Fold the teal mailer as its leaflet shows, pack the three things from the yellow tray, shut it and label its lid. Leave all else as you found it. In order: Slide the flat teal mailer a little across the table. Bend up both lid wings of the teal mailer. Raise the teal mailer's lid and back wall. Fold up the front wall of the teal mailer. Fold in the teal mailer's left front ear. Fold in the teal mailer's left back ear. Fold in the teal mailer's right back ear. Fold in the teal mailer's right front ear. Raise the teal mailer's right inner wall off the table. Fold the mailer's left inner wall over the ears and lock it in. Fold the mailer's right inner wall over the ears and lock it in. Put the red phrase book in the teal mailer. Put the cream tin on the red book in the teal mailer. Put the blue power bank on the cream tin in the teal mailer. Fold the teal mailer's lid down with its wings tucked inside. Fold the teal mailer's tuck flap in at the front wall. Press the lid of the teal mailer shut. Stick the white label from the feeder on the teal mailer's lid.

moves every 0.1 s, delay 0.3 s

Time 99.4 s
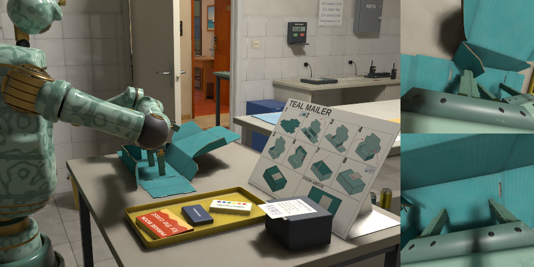C514 R462616590509599504543500410096e467562516 L461607621542588478534463414000e375581662

L471484532500500501500e472488523
L472481545502501504500e473480526
L475490555507502512500e485472524
L478502561511503520500e500469518
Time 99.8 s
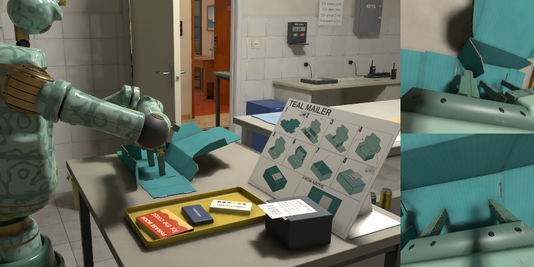C514 R462616590509599504543500410096e467562516 L454604626542588478534463414000e367578669

L480510563513503525500e509472512
L481514560514503525500
L486521544512503519500
L493526524509502511500
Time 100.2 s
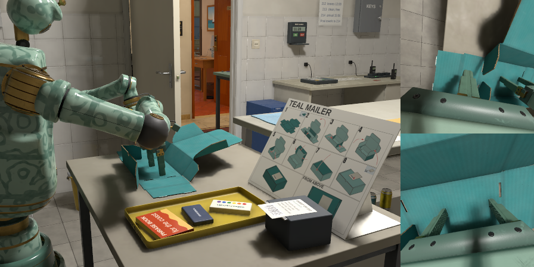C514 R462616590509599504543500410096e467562516 L443602649523597488537480409000e364567677

L497519510505500505500
L499507503502500502500
hold
hold
